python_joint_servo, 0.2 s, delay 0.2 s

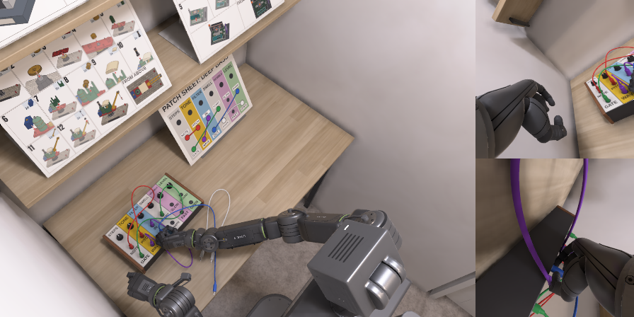R joints 35 2 -67 49 -94 -16 53, 617 70 868, 96 -6 -26, 6 100 0, 0, tips 9 30 88, 16 47 91, 6 38 53, -9 36 46, -18 35 42. L joints -1 9 -4 127 -11 -71 22, 492 245 1008, 33 9 -94, -91 -25 -34, 12, tips 14 -22 90, 14 -57 92, 5 -37 62, -8 -34 55, -18 -33 50. Torso joints 843. Base. Camera 154 285 2187, 30 -41 -86, -75 -66 6
right.servo_j([0.613, 0.037, -1.166, 0.863, -1.642, -0.274, 0.921])
right.gripper.move(0.000)
right.move_thumb(0.009, 0.030, 0.088)
right.move_index(0.016, 0.047, 0.091)
right.move_middle(0.006, 0.038, 0.053)
right.move_ring(-0.009, 0.036, 0.046)
right.move_little(-0.018, 0.035, 0.042)
left.servo_j([-0.026, 0.152, -0.061, 2.214, -0.198, -1.245, 0.377])
left.gripper.move(0.012)
left.move_thumb(0.014, -0.022, 0.090)
left.move_index(0.014, -0.057, 0.092)
left.move_middle(0.005, -0.037, 0.062)
left.move_ring(-0.008, -0.034, 0.055)
left.move_little(-0.018, -0.033, 0.050)
torso.move(0.843)
base.move(0.000, 0.000, 0.000)

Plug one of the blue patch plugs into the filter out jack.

right.servo_j([0.610, 0.031, -1.180, 0.842, -1.656, -0.286, 0.938])
right.move_thumb(0.017, 0.048, 0.078)
right.move_index(0.020, 0.029, 0.078)
right.move_little(-0.018, 0.035, 0.043)
left.servo_j([-0.020, 0.152, -0.061, 2.209, -0.196, -1.247, 0.376])
left.move_thumb(0.014, -0.022, 0.091)
